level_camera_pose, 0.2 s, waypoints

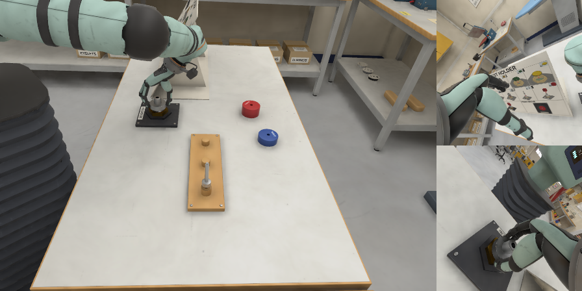R -153 479 759, 0 100 0, -99 0 -14, 43, tips 12 12 105, 20 67 105, 5 68 105. L -222 193 909, 0 100 0, -74 0 -67, 81, tips 13 10 103, 18 -89 104, 3 -90 105. Base. Camera 525, 3 64 77, 100 -5 0
R462620440500600500401500486043t500500500i500500500m500500500 L445548477500600500426500433081t500500500i500500500m500500500 B500500500

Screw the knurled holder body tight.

R462620440500600500401500487026t502521496i499489499m500488497 B499500499
